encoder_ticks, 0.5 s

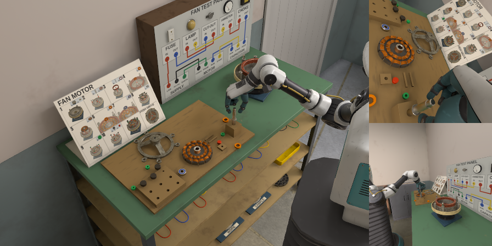R joints 17 41 115 55 -84 -9, 487 -324 131, 4 2 -100, 87 49 5, 15, tips 15 26 124, 15 67 126, 6 44 74, -10 40 66, -22 39 60. Torso joints 344. Base. Camera 122 766 1098, 36 -65 -67, -89 -45 -4
2242,2515,3358,2678,1097,1947,15,15,26,124,15,67,126,6,44,74,-10,40,66,-22,39,60,344,0,0,2048

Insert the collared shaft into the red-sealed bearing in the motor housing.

2242,2515,3358,2677,1097,1947,2,15,35,124,16,57,126,6,43,74,-10,40,65,-21,39,60,345,0,0,2048
